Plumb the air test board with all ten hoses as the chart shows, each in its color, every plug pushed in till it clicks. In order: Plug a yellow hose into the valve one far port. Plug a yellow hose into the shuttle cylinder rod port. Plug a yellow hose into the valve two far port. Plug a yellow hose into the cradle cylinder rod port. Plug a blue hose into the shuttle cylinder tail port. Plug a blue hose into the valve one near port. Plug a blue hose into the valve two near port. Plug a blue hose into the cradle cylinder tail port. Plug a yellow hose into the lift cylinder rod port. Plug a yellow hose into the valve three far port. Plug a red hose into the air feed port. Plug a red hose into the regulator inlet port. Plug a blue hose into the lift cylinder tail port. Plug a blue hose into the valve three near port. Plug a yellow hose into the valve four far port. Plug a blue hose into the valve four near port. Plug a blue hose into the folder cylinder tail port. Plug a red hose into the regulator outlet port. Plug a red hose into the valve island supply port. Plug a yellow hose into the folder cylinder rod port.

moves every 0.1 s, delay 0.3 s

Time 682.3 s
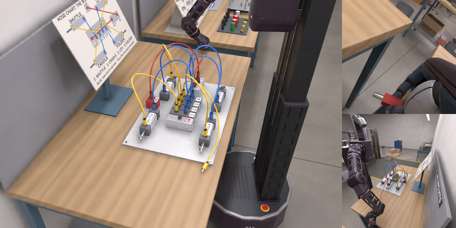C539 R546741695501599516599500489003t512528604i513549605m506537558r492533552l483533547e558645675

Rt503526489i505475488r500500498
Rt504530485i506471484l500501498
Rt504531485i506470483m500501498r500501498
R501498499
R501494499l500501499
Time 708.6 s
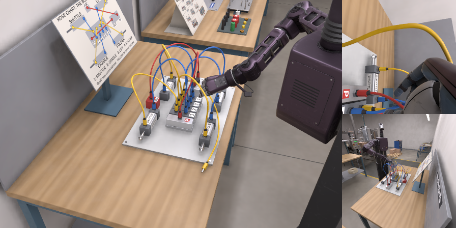C539 R534690514458580544415482451012t513522604i513557606m505536562r491534555l482533550e621619536

R510476500490492509500
R507485500494495506500
R502494500497498502500
hold
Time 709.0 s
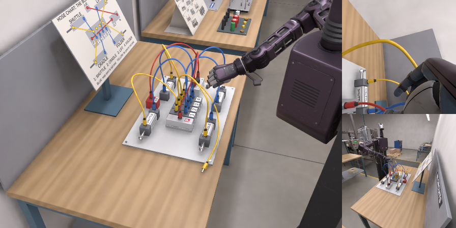C539 R539679514447580528422467447012t513522604i513557606m505536562r491534555l482533550e636619534

hold
hold
hold
R508503492t500498500i500502499
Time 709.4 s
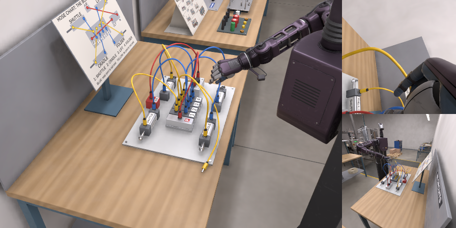C539 R540676514444579523425462446012t513522604i513557606m505536562r491534555l482533550e638620533

R515505484498501499500
R514501476493505497500
R505495472487509494500
R490489469481513491500
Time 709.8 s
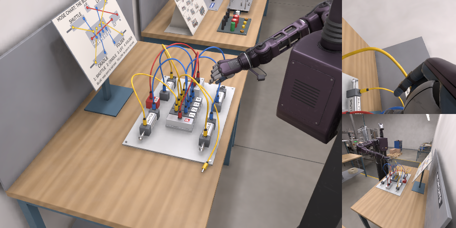C539 R542677512444579523425462446013t512522604i513557605m505536562r491534555l482533550e641621533

R477487469478515490500e457485508
R471489469477517489500e450490506
R471494468478518489500e448497502
R475502465478518488500
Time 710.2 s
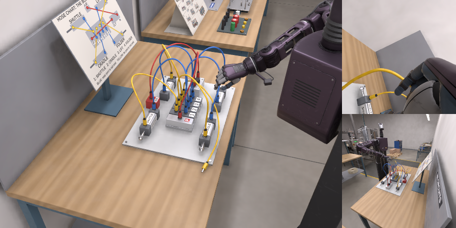C539 R542675501454588512415460466015t512520604i513559605m505536562r491534555l482533550e632617535

R479510462478518488500
R485522460479519488500
R491532459480519489500e463539486
R497542463482518490500
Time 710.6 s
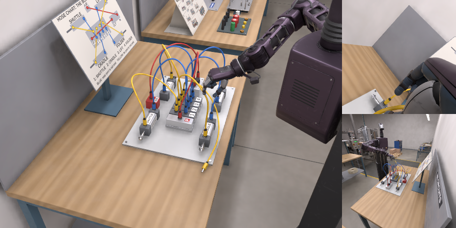C539 R532674487469595493405469500015t512520604i513559605m505536562r491534555l482533550e611618535

R502549467484517490500
R507555475487515491500e496550480
R509557483490512493500e504544481
R510559492492510494500e511538483
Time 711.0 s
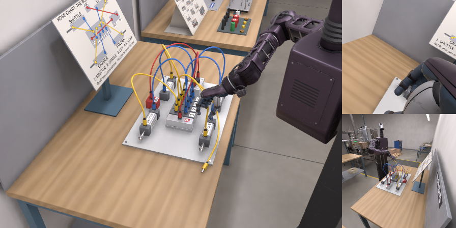C539 R529688472480594473406489531015t512520604i513559605m505536562r491534555l482533550e599637528

R509557499493508495500e514532485
R508549506496505497500e514523489
R506540510
R503530511500501499500
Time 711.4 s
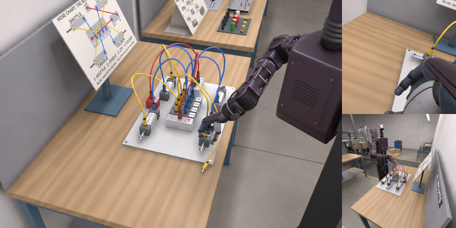C539 R532711466484591462412504547015t512520604i513559605m505536562r491534555l482533550e602653521

R501522510
R500512506
hold
hold
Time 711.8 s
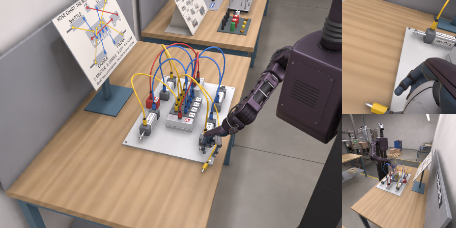C539 R534727470485590460414507550015t512520604i513559605m505536562r491534555l482533550e606658518

hold
R497505495503500497500
R494510490507499494500
R492513487509499492500
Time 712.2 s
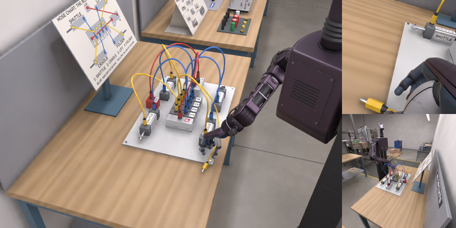C539 R535729471485591460414507550015t512520604i513559605m505536562r491534555l482533550e606658518

R492513488508499493500e473503487
R495514491505499495500
R498514494
R500510496
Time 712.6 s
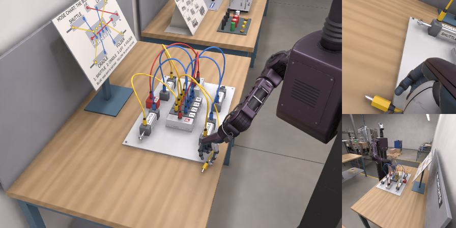C539 R532734467494595469414510550015t512520604i513559605m505536562r491534555l482533550e597660514

hold
hold
hold
Rt500505500i499497500
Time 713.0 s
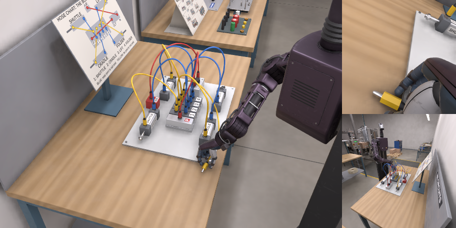C539 R532738466496596471414511550015t512520604i513559605m505536562r491534555l482533550e595662511

hold
Ri500497500
Rt500504500i500496500
Ri500496500
Rt500503500i500496500
Rt500503500i500496500
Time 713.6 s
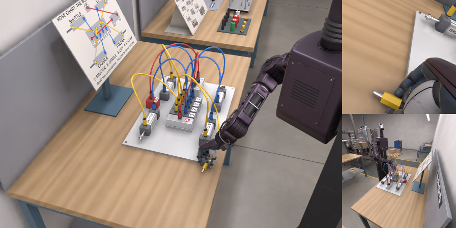C539 R532738466496596471414511549009t513525604i513556605m505536562r491534555l482533550e595662511

Rt500504500i500496500
Rt500499500i500499500
Rt501505498i501495498l500500499
Rt501510496i502490496m500500498r500500497l501500498
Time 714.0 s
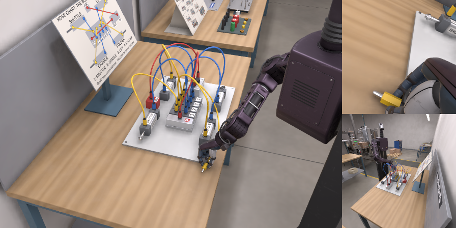C539 R532738466496596471414511549004t513528604i513553605m505536562r491534555l482533550e595662511

Rt501514496i502488496m500500497
Rl501500498
Rt501512496m500500497r500500498l501500498
Rm500500497r500500498
